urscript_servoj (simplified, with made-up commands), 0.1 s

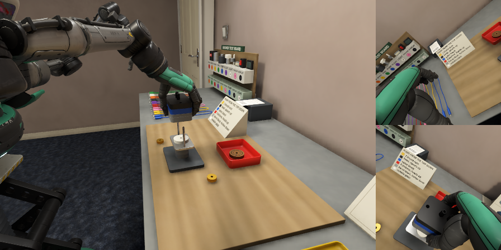R joints 123 32 -98 103 76 -65 75, 561 15 979, -2 20 -98, 99 11 1, 52, tips 16 13 124, 21 81 125, 4 80 125, -12 79 122, -28 78 109. L joints 97 78 -50 116 82 -91 35, 489 326 1066, 0 0 -100, -100 0 0, 96, tips 15 12 123, 21 -106 124, 4 -106 125, -12 -107 122, -28 -104 102. Torso joints 167. Camera 472 -537 1165, 19 90 -39, 98 -22 -3
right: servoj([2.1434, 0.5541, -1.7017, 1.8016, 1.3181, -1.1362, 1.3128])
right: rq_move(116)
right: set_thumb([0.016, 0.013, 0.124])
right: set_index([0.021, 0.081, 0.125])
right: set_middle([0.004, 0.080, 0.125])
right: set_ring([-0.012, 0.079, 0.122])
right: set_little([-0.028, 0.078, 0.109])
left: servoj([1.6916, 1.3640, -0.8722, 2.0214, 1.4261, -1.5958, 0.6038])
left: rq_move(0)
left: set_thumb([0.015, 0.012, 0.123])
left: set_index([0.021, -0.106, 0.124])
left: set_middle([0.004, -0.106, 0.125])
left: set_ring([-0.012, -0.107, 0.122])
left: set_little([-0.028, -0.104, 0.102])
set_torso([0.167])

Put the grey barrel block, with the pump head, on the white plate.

right: servoj([2.1222, 0.5242, -1.7158, 1.7875, 1.2852, -1.1174, 1.3428])
right: rq_move(156)
right: set_thumb([0.016, 0.043, 0.118])
right: set_index([0.021, 0.064, 0.123])
right: set_middle([0.005, 0.073, 0.124])
right: set_ring([-0.013, 0.075, 0.121])
right: set_little([-0.028, 0.077, 0.109])
left: servoj([1.6882, 1.3668, -0.8736, 2.0248, 1.4264, -1.5915, 0.6054])
set_torso([0.168])
